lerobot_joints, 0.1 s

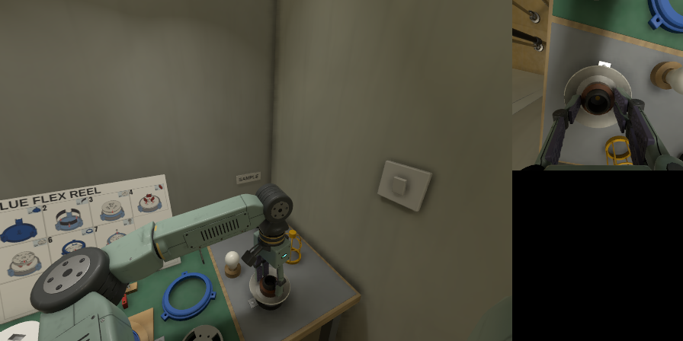R joints -11 97 76 116 78 100 161, 512 -317 57, 0 0 -100, 100 4 0, 54. Torso joints 618. Base. Camera 230 -56 533, 74 -56 -37, -60 -80 0
{"j1.pos": -10.5, "j2.pos": 96.9, "j3.pos": 76.0, "j4.pos": 115.7, "j5.pos": 77.6, "j6.pos": 99.5, "j7.pos": 160.7, "grip.pos": 45, "t1.pos": 617.7, "forward.pos": 0.0, "left.pos": 0.0, "turn_left.pos": 0.0}

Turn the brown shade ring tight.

{"j1.pos": -10.7, "j2.pos": 96.8, "j3.pos": 75.9, "j4.pos": 115.7, "j5.pos": 77.6, "j6.pos": 99.6, "j7.pos": 161.3, "grip.pos": 57, "t1.pos": 617.7, "forward.pos": -0.1, "left.pos": 0.3, "turn_left.pos": 0.0}
